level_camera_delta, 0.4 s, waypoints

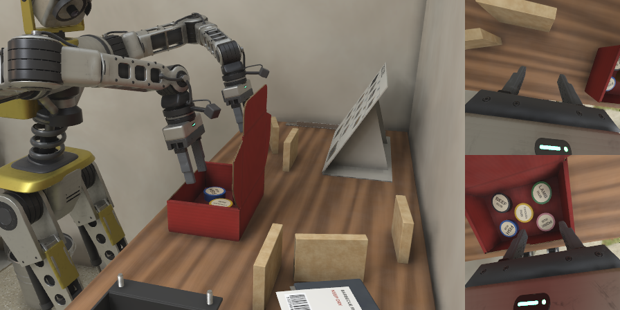R -81 396 979, 23 97 -6, -27 0 -96, 65. L 42 385 1319, 26 96 -9, -34 0 -94, 65. Base. Camera 515, 0 34 94, 100 0 0

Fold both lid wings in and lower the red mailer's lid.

R501501499500500500500 L501500499 B524500461
